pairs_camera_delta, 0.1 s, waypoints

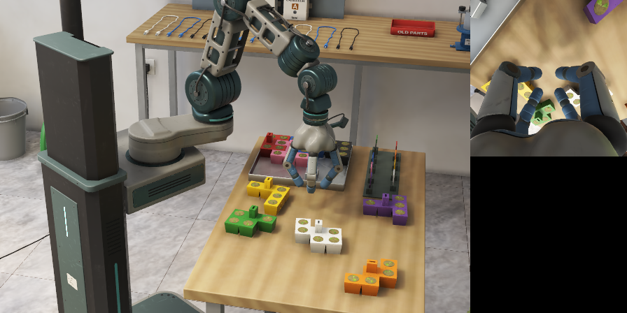R 189 61 1849, -1 91 42, -14 41 -90, 40, tips 0 -29 157, 30 0 157, 0 29 157, -29 0 157. Base. Camera 1740, 1 -90 -43

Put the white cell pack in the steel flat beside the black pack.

position x=+1 y=+17 z=-29 rotation rx=+0.1 ry=-0.2 rz=-0.6 grip=+1 thumb thumb_x=+0 thumb_y=-1 thumb_z=+0 index index_x=+0 index_y=+0 index_z=+0 middle middle_x=+0 middle_y=+0 middle_z=+0 ring ring_x=+0 ring_y=+0 ring_z=+0 | base forward=+1 left=+0 turn_left=+0.0
